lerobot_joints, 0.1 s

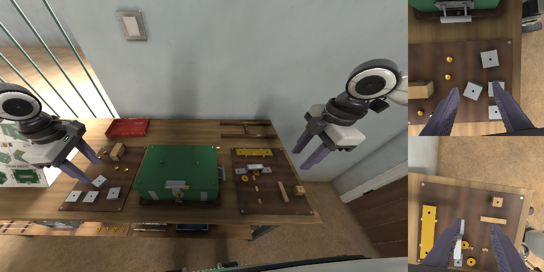R joints 119 75 -116 119 97 -89 139, 375 -350 952, 0 0 -100, -99 13 0, 52. L joints 86 68 -85 110 89 -92 -50, 420 340 918, 0 0 -100, -100 2 0, 57. Torso joints 351. Base. Head -6 46. Camera 150 -8 1321, 69 -7 -72, -10 -99 0
{"right_j1.pos": 119.4, "right_j2.pos": 75.1, "right_j3.pos": -116.1, "right_j4.pos": 119.0, "right_j5.pos": 97.3, "right_j6.pos": -88.6, "right_j7.pos": 139.4, "right_grip.pos": 40, "left_j1.pos": 86.0, "left_j2.pos": 68.4, "left_j3.pos": -84.9, "left_j4.pos": 109.8, "left_j5.pos": 89.0, "left_j6.pos": -92.0, "left_j7.pos": -49.6, "left_grip.pos": 45, "t1.pos": 350.9, "forward.pos": 0.0, "left.pos": 0.0, "turn_left.pos": 0.0, "pan.pos": -5.8, "tilt.pos": 45.8}

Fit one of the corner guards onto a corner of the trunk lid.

{"right_j1.pos": 119.4, "right_j2.pos": 75.1, "right_j3.pos": -116.1, "right_j4.pos": 119.0, "right_j5.pos": 97.3, "right_j6.pos": -88.6, "right_j7.pos": 139.4, "right_grip.pos": 40, "left_j1.pos": 81.8, "left_j2.pos": 68.6, "left_j3.pos": -86.5, "left_j4.pos": 116.8, "left_j5.pos": 85.6, "left_j6.pos": -87.7, "left_j7.pos": -41.4, "left_grip.pos": 39, "t1.pos": 350.9, "forward.pos": -0.2, "left.pos": 0.0, "turn_left.pos": 0.0, "pan.pos": -5.8, "tilt.pos": 45.8}
